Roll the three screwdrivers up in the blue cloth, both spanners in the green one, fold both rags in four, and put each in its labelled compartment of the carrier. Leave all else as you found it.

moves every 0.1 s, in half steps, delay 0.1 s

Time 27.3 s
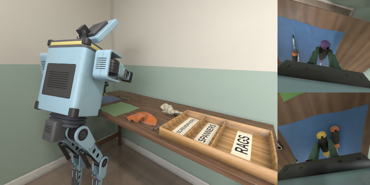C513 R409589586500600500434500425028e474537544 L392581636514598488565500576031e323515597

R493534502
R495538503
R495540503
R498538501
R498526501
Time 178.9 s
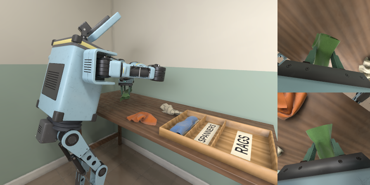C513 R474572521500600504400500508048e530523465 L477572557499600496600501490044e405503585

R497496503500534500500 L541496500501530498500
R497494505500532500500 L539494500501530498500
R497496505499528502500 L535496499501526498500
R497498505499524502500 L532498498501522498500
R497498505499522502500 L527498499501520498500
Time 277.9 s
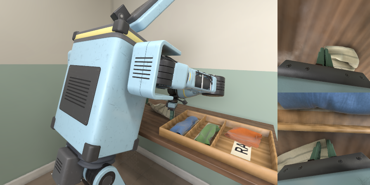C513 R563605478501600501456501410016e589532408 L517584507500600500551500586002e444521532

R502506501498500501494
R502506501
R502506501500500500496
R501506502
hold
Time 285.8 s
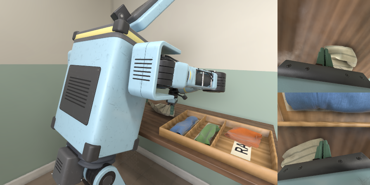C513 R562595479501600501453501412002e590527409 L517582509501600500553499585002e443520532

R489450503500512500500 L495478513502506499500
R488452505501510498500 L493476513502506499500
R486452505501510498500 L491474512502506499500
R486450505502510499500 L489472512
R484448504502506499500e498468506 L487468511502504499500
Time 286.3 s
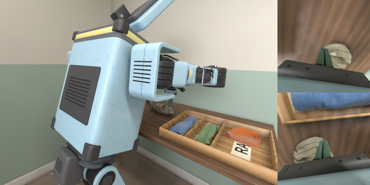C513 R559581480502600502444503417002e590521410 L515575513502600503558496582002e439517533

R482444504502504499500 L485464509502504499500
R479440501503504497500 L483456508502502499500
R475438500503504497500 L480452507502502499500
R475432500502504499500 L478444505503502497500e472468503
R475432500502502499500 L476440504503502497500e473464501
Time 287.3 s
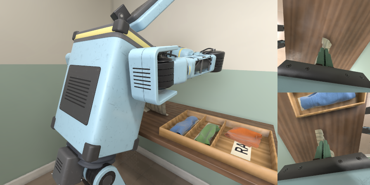C513 R545546480507599508439510422002e587502414 L503546516507599508562489578002e426503534

R476442498505502497500 L477444502503502497500
R478446496502504499500 L477448500502502499500
R480452497502504499500 L480452499502502499500
R482460499502504499500 L484458500505502497500
R486468498503502497500 L487466501505502497500
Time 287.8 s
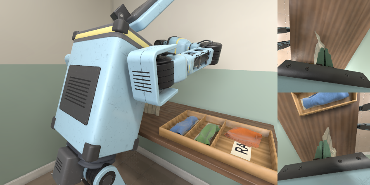C513 R539531479509599511437514424002e583493416 L496531515510599511563486576002e420497533

R490478499503502497500 L490476499502502499500
R492486498503502497500 L494486500502502499500
R496494499502502499500 L498494501502502499500
hold
hold
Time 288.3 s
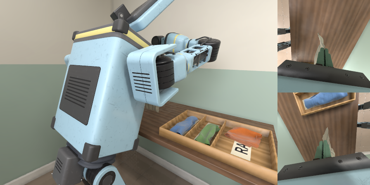C513 R536526479512598513436518425002e581490417 L494527516511598513564483575002e418495532

hold
hold
hold
hold
hold
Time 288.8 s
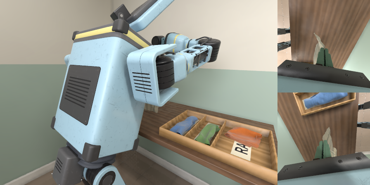C513 R536526479511598513436517425002e581490417 L494527516511598513564483575002e418495532

hold
hold
hold
R498510493 L493512496e490500499
R497520487e508502492 L487524493e484502498
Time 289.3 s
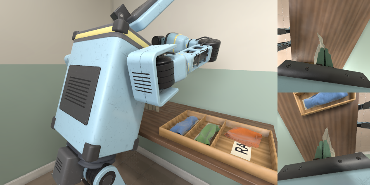C513 R536527479511598513436517425002e581490417 L494527515511598513564483575002e418495532

R497524487 L487528495e483512502
R499524489 L490528499e487518503
R500528494 L494532500e491516502
R502528499 L498532501e496512501
R507530504 L503532505
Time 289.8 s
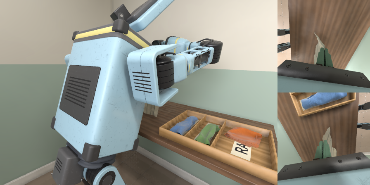C513 R536534476512598513436518425002e583492415 L492535515511598513564483575002e414498532

R512530509 L510534511
R518532519 L517534521
R524536527 L524536527
R525538529 L527538530
R527538530 L527538532
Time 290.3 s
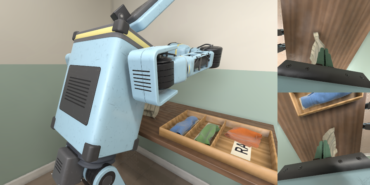C513 R541543481511599513436517425002e584497416 L496545520511599513564483575002e415503533

R527538532502500499500 L527538532502500499500
R527542532 L527544530503500497500
R529548532503500497500 L529550532503500497500
R532552537505500497500 L530552537503500497500e516518502
R534556538505500497500 L532554537503500497500e518516501
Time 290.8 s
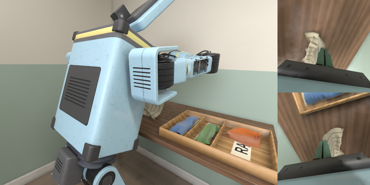C513 R548555490513598514436519426002e584504418 L504557529513598514564481574002e420509534

R532554537 L534552538503500497500
R530550537505500497500 L532552535505500497500
R528550534 L529550532505500497500
R527542530503500497500 L525542529503500497500
R521536524503500497500e494512509 L521536524503500497500
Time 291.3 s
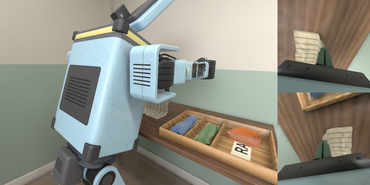C513 R557569500515597517436522426002e583513421 L512571539515597517563477574002e426514534

R514524518505500497500 L514526518503500497500
R510514511505500497500 L510516511503500497500
R505506503
hold
L500500500
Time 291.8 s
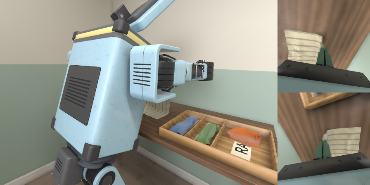C513 R560574503517597520437526427002e582515422 L515576542517597519563474573002e428518534

hold
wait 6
R491506494503500497500 L491504494505500497500
R481512485506500493500 L481508485508500494500
R476514479508500492500 L478510480508500492500
R476514479510500492500 L478512480508500492500
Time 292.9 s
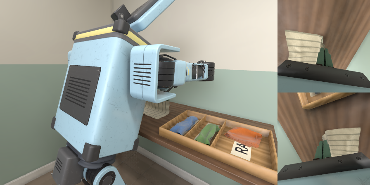C513 R558576501520595523438530428002e582516421 L513577540520595523562470572002e426518534

R476520479510500492500 L479516478511500490500
R479522478511500490500 L479520478513500491500
R479524478511500490500 L477522477511500490500e472508497
R477526477513500491500 L477526477511500488500
R475530477513500489500 L477528477513500489500
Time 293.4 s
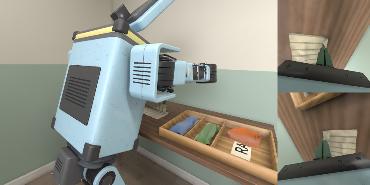C513 R552581495528590533441543432002e584518419 L507582534528590533559457569002e417521534

R477532477511500488500 L477530477513500491500
R477528477511500490500 L479526478511500488500
R477528477511500490500e494516507 L479526478511502488500
R477528477511500490500e492516508 L477528477511500490500
R477528475511500490500e492522508 L477528475510500492500
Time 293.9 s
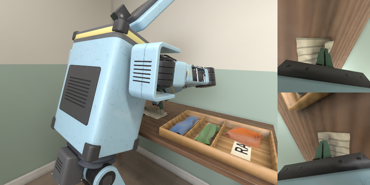C513 R545590489536583543446556437002e583523419 L501590528537583542554444563002e410527532

R477528475510500492500e490526508 L476526475510500492500
R476532475508500492500e487528509 L476528475510500492500
R477526477508500492500 L479524476509500490500
R479526478510500492500 L479524478509500490500
R486520484510500492500 L483518485510500492500
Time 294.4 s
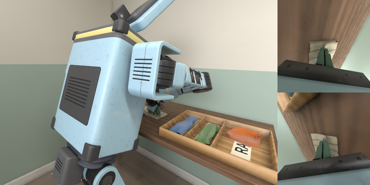C513 R539597483543576550451566443002e580530421 L494598521543575549549434557002e406534530

R490512489508500492500 L490512491510500494500
L497506495505500495500
hold
hold
hold
hold
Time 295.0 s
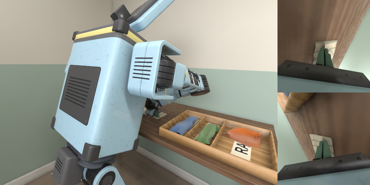C513 R537600481546571553454570446002e578534423 L493600519546571553546429554002e404538529

R497502497 L493502496
R493504496 L486504492
R491504496502500499500 L484504492
R493502496502500499510 L489502493500500500510
R497502497500500500506 L495500497500500500506
L499500498
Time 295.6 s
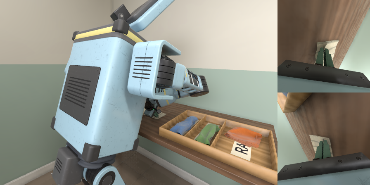C513 R536600480546570554454571447003e577535423 L490601518546571553546429554011e402538528

R500500500
R498500499500500500506 L501500498500500500506
hold
hold
hold
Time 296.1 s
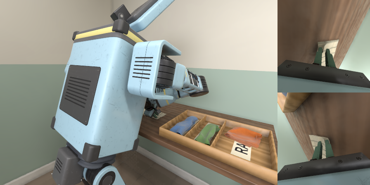C513 R535600480546571554454571446012e577535423 L489601517546571554546429554012e402538528

R500500500500502500506 L500498500500500500506
hold
R499498498 L498498499
R496498493498500501500 L493498494497500503500e501490502
R491496487495498505503 L488498489492500506503
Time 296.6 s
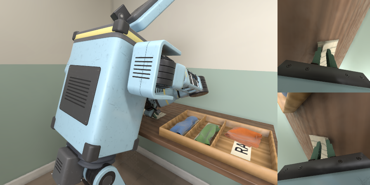C513 R535600480547571553454571447018e577535423 L489600517546571553546429554018e402538528

R484496483494498507500 L488496484492500506500
R482498481495500505500 L482498481492500506500
R484498481495500505500 L484496483492500506500
R487496486495500505500 L489498487492500506500
L496498493495500505500
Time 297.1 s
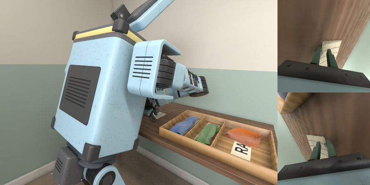C513 R531599475543575550451566443021e577536423 L485600513542577548550436558021e401536528

R499500498
hold
hold
R507476498493500504504e514474495 L502486507491492502504
R516450496487500511507e526456486 L503472511482484504506
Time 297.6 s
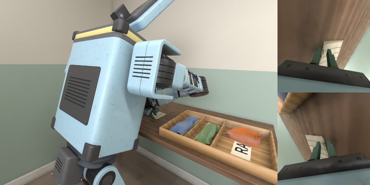C513 R531599474542577548450564442021e577536423 L485599512540579546551439561021e401535528

R520442495486500513500e533452478 L503466511479480503500
R522448493486500513500 L503470511479480503503
R522452493487500511500 L505476514479480503500
R523460492487500511503 L505484512479480503500
R528468489489500510500 L505494512483478502500
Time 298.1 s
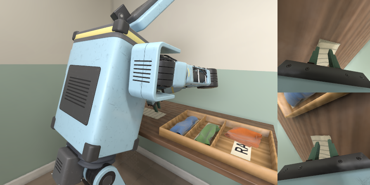C513 R536584472532587538443550434031e585524417 L486591516530588536539455580030e401529530

R532474488490500508500 L508498510487474501500
R537476485492500506500 L508502510487472501500
R541476484492500506500 L507504512487472501500
R546476481492500506500 L507506512487470501500e517498505
R551478478492500506503 L507506512490470499500
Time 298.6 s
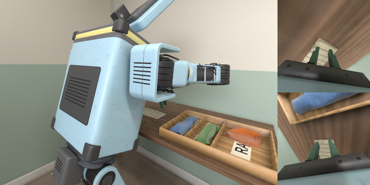C513 R546577468526592530440540430031e592518406 L488591519521593530517466593030e404529531

R554480477492500508500 L509506513490472499500
R556480477492500508500 L509508513487472501500
R558480476492500506500 L509508513487472501500
R560482474490500506500 L509508513489472501503
R560482474490502506500e514482446 L509508513489472501500
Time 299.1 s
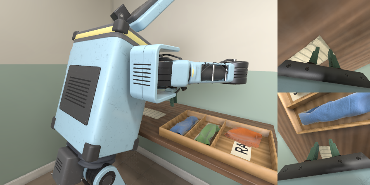C513 R561571461519595523438530428034e598514391 L490593522514596524491477597030e409530532

R560482474492502506503e509482449 L509508513488472499500
R558484474492500506500 L507510512488472499500
R556484475492500506500 L507508512489472501500
R556488475492500506500 L508510510489472501500
R554488477492500506500 L510508511490472499500
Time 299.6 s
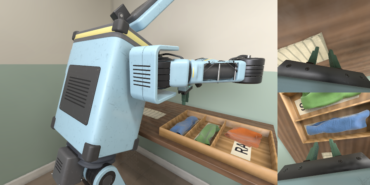C513 R577567454513598515436520426037e601511377 L493595525508598516465488593033e412532532

R549490478492500506500 L508508510488472499500
R546490481492500506500 L506506510487472501500
R542490482492500506500 L504508507487472501500e510500503
R537492485490500506503 L507506506489472501500
R531494485490500508500 L505504505489472501500
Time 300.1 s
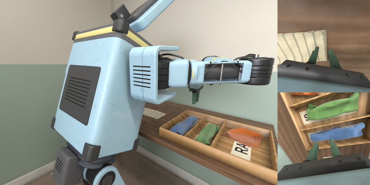C513 R590564449506599508435510425038e602510369 L494597528505600506441498581033e415533532

R523494490492500508500e499490496 L503502505490472499500
R517498492492500506500 L501504504488472499500
R511498497493500504500 L501502502490474499500
L500504500494484500500
L500500500
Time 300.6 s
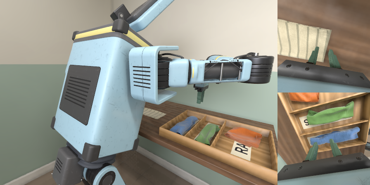C513 R595563447500600500435500424040e601509370 L495598529504600497423505563033e416534532

L500498500500498500500
hold
hold
R500500500 L500514500
R500500500499500502500 L502526501
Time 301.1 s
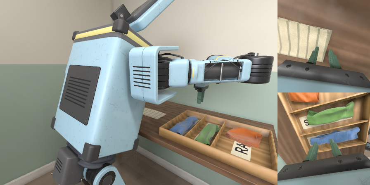C513 R595563447500600500435501424040e601509370 L495598529504600497422505562033e416534531

L502528501
L502522501
L500516500
L500512500
L500510500
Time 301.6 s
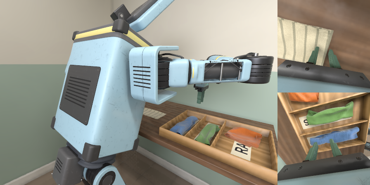C513 R595563447500600500435500424040e601509370 L496604529504600497422505562033e417537531

L501508498
hold
hold
L501506498499500502495
L503506497499500502490
L503506495
